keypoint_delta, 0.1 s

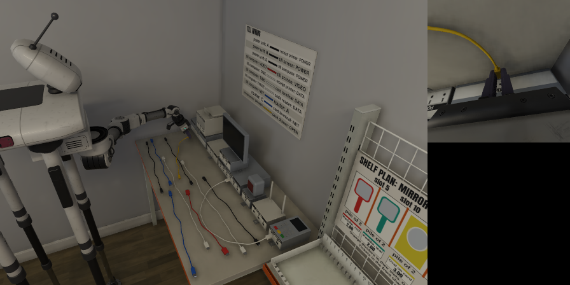R -161 1015 1640, 39 91 17, -40 0 92, 11. Base. Camera 1850, 0 55 84, 100 0 0

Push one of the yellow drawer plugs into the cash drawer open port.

R506500504495500509504500489 B500500500
